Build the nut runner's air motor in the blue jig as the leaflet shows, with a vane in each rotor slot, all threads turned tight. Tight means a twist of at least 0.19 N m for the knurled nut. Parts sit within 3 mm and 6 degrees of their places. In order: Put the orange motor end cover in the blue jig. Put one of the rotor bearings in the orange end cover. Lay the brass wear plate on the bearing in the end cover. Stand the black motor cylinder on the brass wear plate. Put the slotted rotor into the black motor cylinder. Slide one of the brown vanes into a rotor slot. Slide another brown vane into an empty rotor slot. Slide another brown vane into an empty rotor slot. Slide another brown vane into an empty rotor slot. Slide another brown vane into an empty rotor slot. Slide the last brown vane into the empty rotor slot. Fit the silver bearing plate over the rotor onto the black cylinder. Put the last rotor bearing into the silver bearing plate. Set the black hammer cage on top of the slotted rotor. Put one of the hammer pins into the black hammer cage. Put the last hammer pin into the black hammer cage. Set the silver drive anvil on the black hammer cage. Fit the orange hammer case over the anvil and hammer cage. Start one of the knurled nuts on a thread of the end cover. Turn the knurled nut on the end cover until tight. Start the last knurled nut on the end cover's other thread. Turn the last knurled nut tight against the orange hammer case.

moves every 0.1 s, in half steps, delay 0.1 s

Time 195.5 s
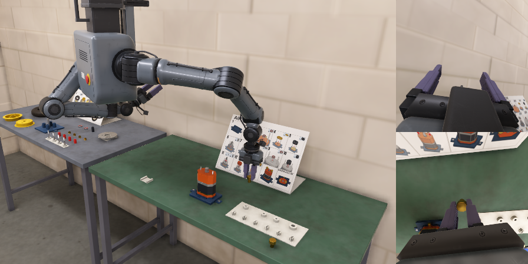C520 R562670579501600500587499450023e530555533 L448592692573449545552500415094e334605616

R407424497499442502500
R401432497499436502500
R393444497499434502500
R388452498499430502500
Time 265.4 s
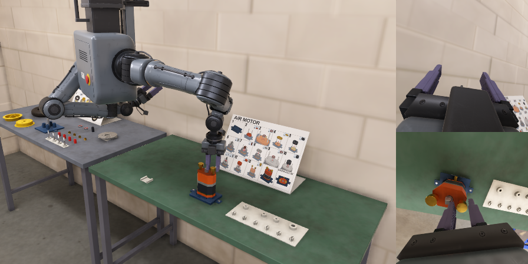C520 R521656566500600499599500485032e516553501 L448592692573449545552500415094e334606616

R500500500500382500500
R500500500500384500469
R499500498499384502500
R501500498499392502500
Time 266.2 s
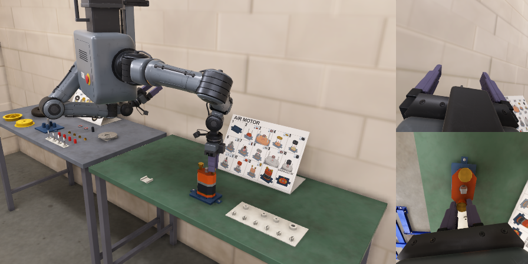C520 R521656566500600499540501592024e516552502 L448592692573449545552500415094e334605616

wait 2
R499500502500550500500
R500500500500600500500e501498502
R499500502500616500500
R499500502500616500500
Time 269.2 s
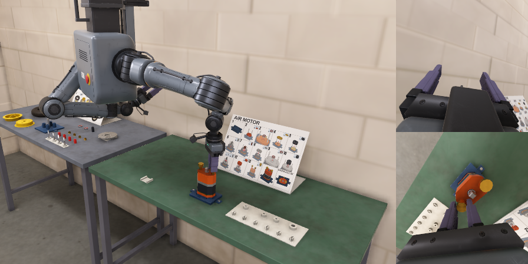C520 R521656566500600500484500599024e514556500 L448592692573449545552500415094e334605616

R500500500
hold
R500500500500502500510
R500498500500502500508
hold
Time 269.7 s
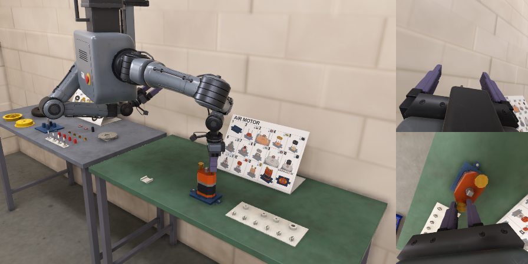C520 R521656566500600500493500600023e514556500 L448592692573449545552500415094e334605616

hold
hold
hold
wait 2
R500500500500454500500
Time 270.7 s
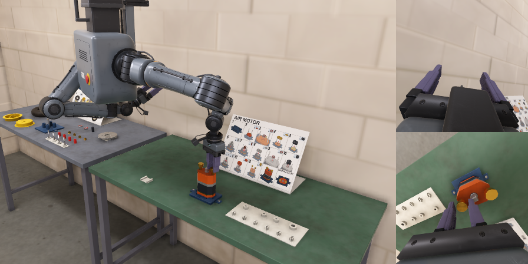C520 R521656566500600500434500575031e514556500 L448592692573449545552500415094e334605616

R500500500500390500500
R500500500500390500500
R500500500499390502469
R500500500500390500500
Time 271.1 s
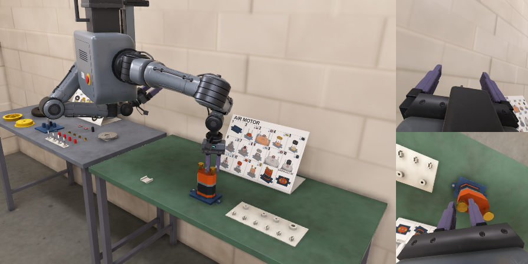C520 R521656566500600500400500501031e515556500 L448592692573449545552500415094e334605616

R500500500500398500500e503492503
R498500499500438500500
R502500501500480500500
R500500500
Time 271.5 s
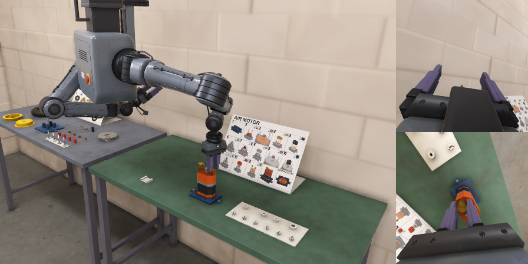C520 R521656566500600500416500446024e515555500 L448592692573449545552500415094e334605616

hold
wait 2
R500500500500546500500
R500500500500592500500
R502500501500610500500
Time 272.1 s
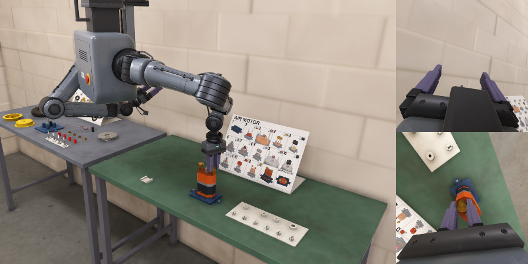C520 R521656566500600500410500457024e515555500 L448592692573449545552500415094e334605616

R502500501500612500500
R502500501500612500500e500500500
R502500501500612500500
R502500501498612499500
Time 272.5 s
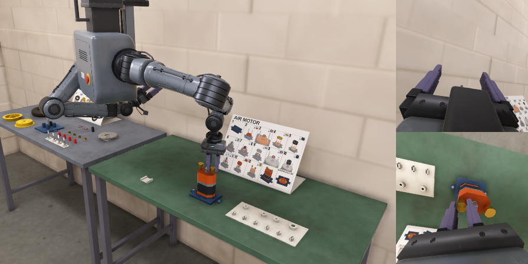C520 R521656566499600500407500537024e515556500 L448592692573449545552500415094e334605616

R501500498498612499500
R501500498501610498500e499496498
R498502499500604500500
R500502500500566500500
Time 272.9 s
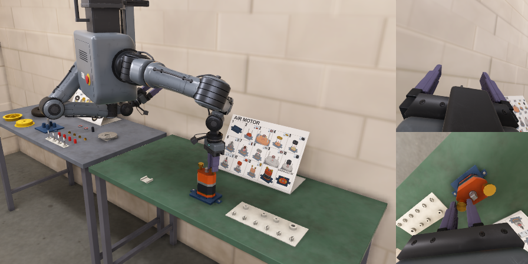C520 R521656566500600500466500594024e514556500 L448592692573449545552500415094e334605616

R500502500500524500500
hold
hold
R500500500500502500510
R500500500500502500508
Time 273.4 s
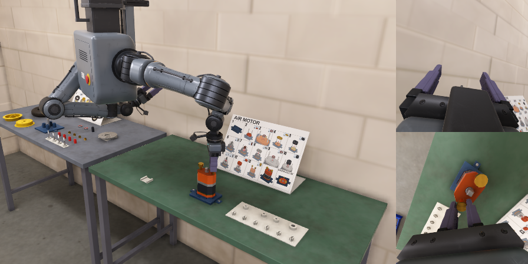C520 R521656566500600500494500600023e514556500 L448592692573449545552500415094e334605616

hold
hold
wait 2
R498498499
hold
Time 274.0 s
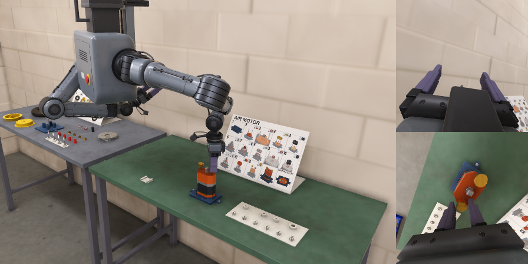C520 R521656566500600500494500600031e514556500 L448592692573449545552500415094e334605616

R500500500
hold
hold
R500474500500488500500
R500446500500474500500
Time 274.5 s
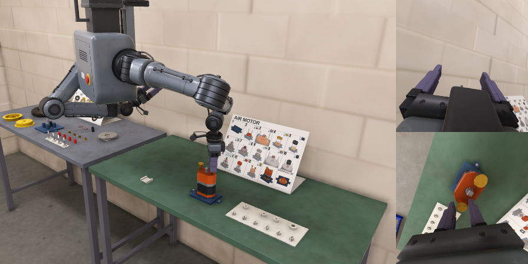C520 R521655566500600500493500600031e514556500 L448592692573449545552500415094e334605616

R502424501500464500500
R502416501500460500500
R500432500500468500500
R498456499499478502500
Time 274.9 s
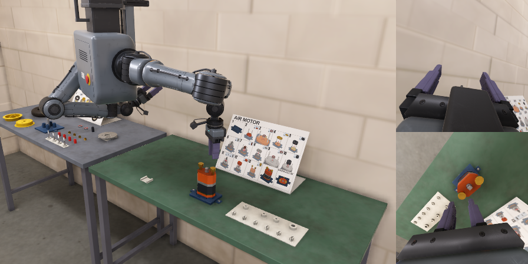C520 R521639566500600500467500594031e512552497 L448592692573449545552500415094e334605616

R498480499
hold
R500500500498500499500
hold
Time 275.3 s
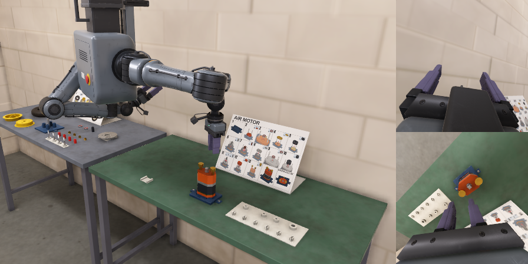C520 R521635566500600500461500592031e512550496 L448592692573449545552500415094e334605616

hold
hold
hold
hold
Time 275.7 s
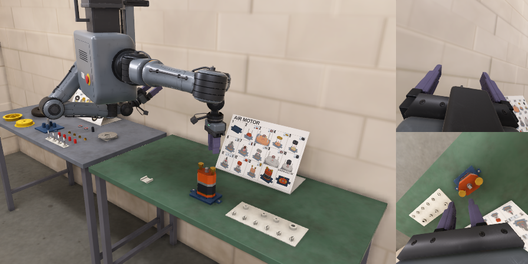C520 R521635566500600499461501592031e512550496 L448592692573449545552500415094e334605616

hold
hold
hold
hold
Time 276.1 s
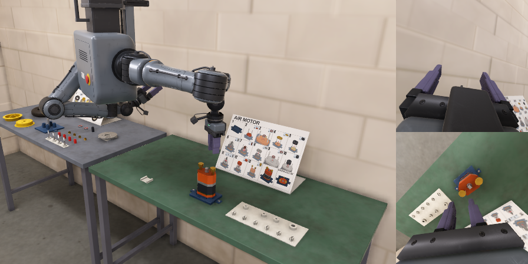C520 R521635566500600499461501592031e512550497 L448592692573449545552500415094e334605616

done
